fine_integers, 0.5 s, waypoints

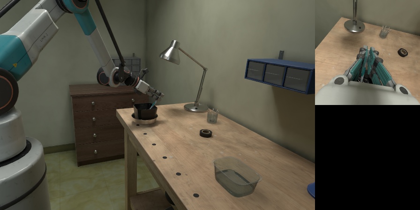R 836 -160 147, 60 -59 -53, -71 -70 -2, 8. Camera -295 -606 480, 89 35 -30, 38 -92 4
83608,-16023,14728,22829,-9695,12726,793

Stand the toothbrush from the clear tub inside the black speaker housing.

83619,-16079,14665,22831,-9699,12720,3408
